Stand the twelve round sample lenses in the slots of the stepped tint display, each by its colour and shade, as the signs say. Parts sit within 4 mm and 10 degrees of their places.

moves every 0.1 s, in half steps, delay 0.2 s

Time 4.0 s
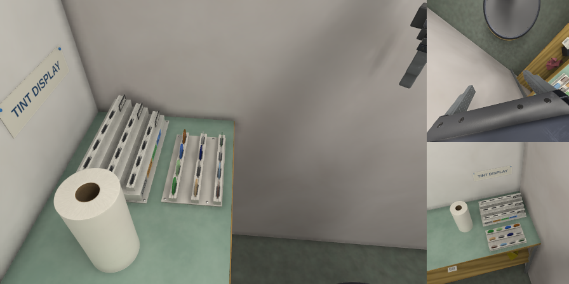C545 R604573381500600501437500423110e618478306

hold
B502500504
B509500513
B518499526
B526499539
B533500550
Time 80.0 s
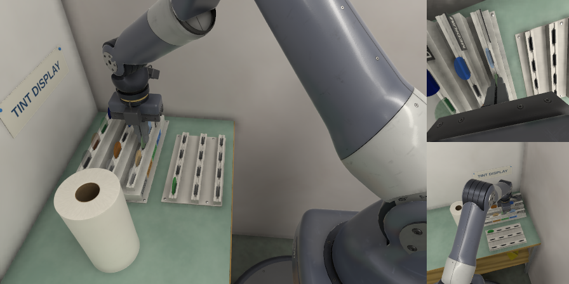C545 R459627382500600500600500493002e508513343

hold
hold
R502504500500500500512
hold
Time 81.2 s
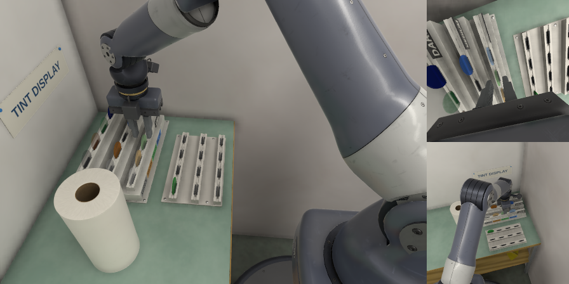C545 R460619381500600500600500493023e511508340

R545498440
R557510422
R560522418
R560532422
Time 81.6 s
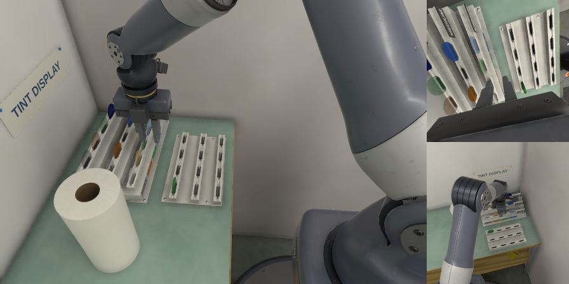C545 R469618369500600500600500493023e516499333

R550538435
R537538454
R522538472
R512540484
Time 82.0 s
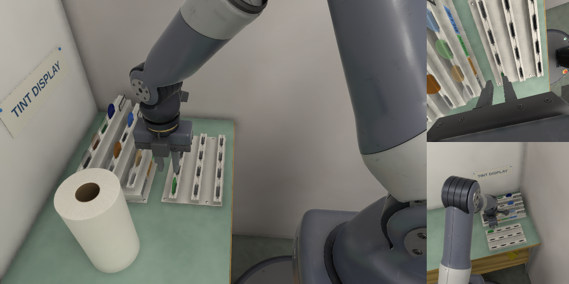C545 R480627354500600500600500493023e517496329

R503534495
R500524500
R502514500
hold
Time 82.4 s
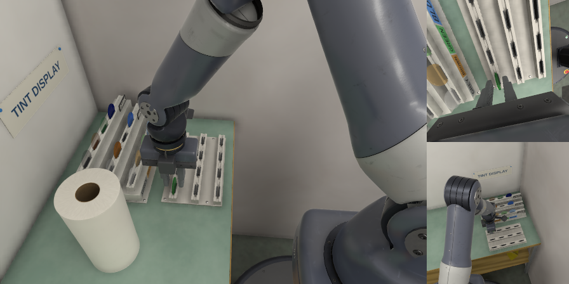C545 R481633353501600500600499493023e514500331

hold
hold
R500498500500500500477
hold
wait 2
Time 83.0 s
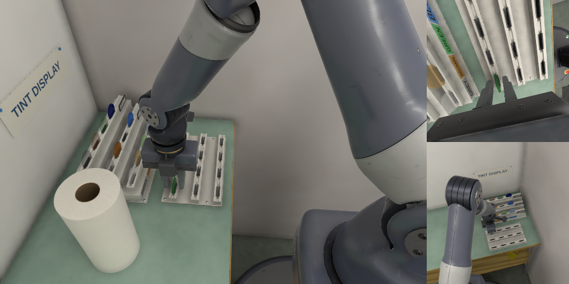C545 R481634353500600500600499493018e513500331

hold
hold
R502490500
R502472500
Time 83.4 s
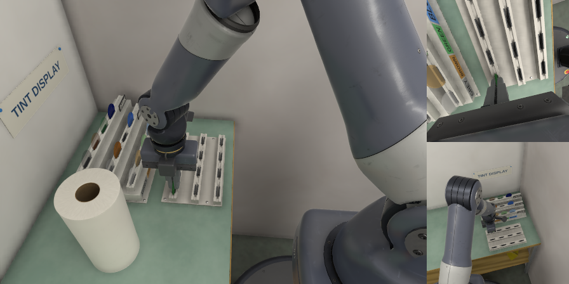C545 R481634353500600500600499493002e513500331

R497450505
R488434512
R472430527
R454434544
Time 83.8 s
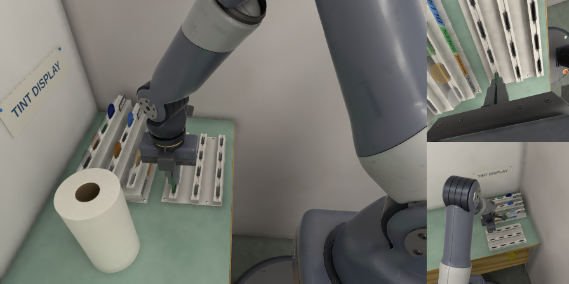C545 R480626353500600500600500493002e518495328

R442450554
R434474559
R433492561
R433498563500500502500
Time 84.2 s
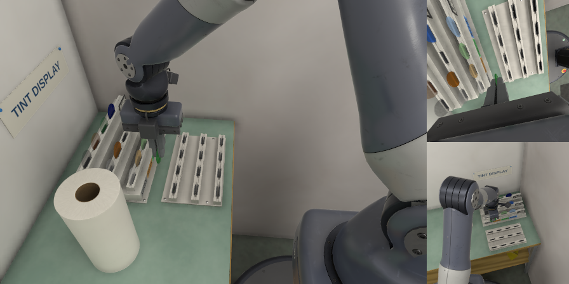C545 R470614363501600500600499493002e517497330

R435502561
R440506554
R450514544
R465522532
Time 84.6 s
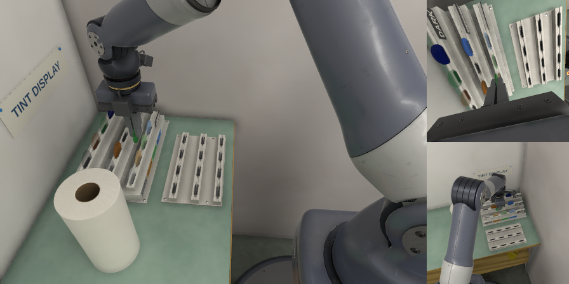C545 R455614377500600499600500493002e510508337

R482520517
R495508505
R500500500
hold
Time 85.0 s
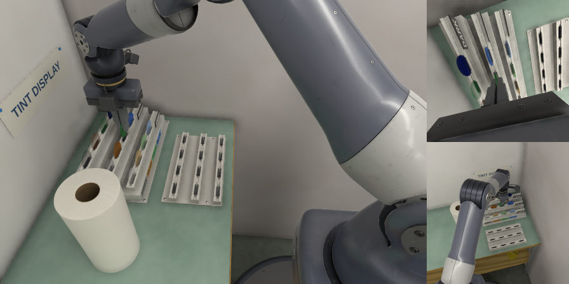C545 R448618383500600499600500493002e506514341

hold
R502502500
R502506500
R502508498
R502508498
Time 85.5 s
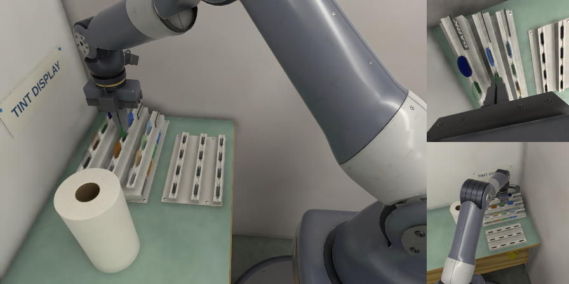C545 R448619383500600500600500493002e506515341

R502508498
R502510500
R502508500
R502508500
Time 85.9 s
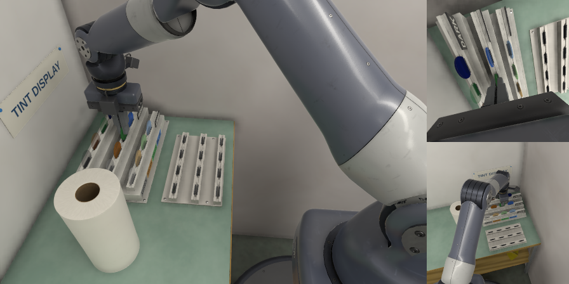C545 R448620383500600500600500493002e505516341

R502506500
hold
hold
R502502500500500500512
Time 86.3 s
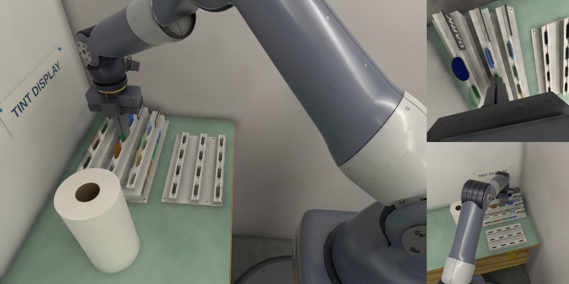C545 R448622383500600500600500493002e505516341

hold
hold
hold
R502492498500500500509
R502482498
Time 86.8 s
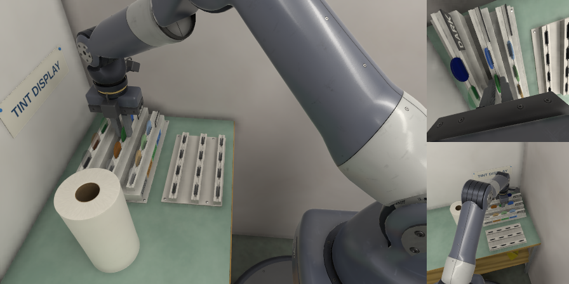C545 R448622383500600500600500493014e505517341

R502462500
R502438500
R519430495
R548442484
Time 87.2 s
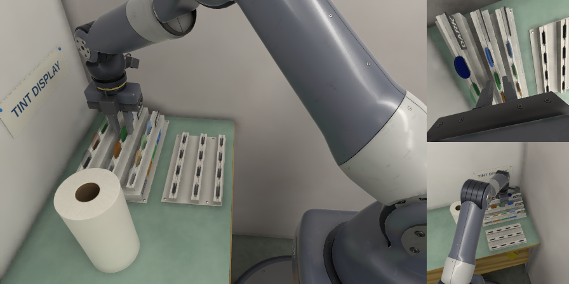C545 R448616383500600500600500493023e507513340

R572460479500500500540
R585480474500500500540
R593492473500500500540
R593496473500500500540
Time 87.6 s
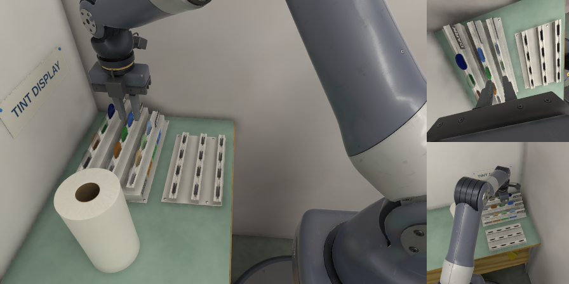C545 R459606379500600500600500493031e517500335

R593498473500500500540
R593500471500500498540
R593500471500500498540
R593500471500500500539
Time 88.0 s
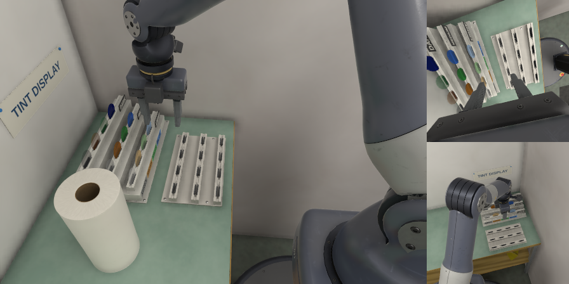C545 R482605373500600500600500493071e529490331

R587500474
R583500475
R564500480
R543500487
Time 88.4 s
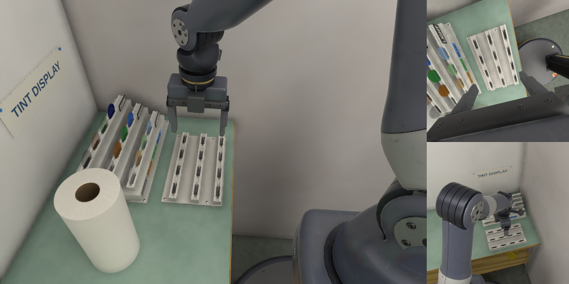C545 R499606367499600500600501493103e539483326

R525500494
hold
hold
hold
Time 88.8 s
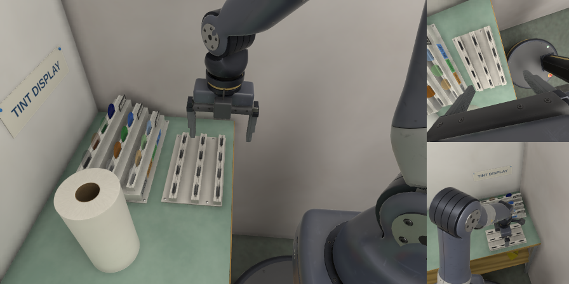C545 R508606365499600500600501493110e543482324

hold
hold
hold
hold
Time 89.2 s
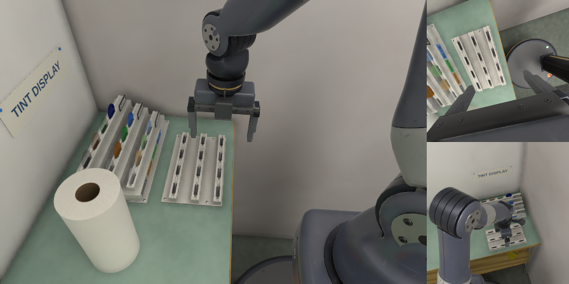C545 R508606365500600500600500493110e543482324

hold
hold
hold
hold
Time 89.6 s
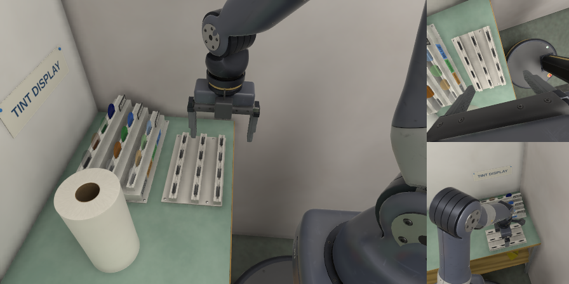C545 R508606365500600500600500493110e543482324

hold
hold
hold
hold
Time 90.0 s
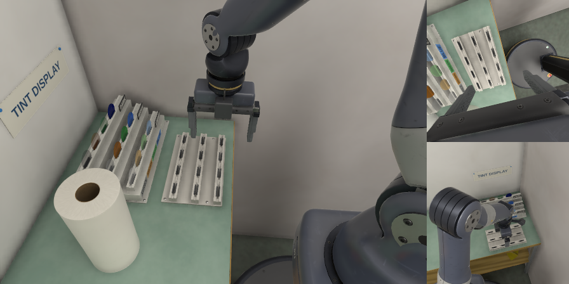C545 R508606365500600500600500493110e543482324

done
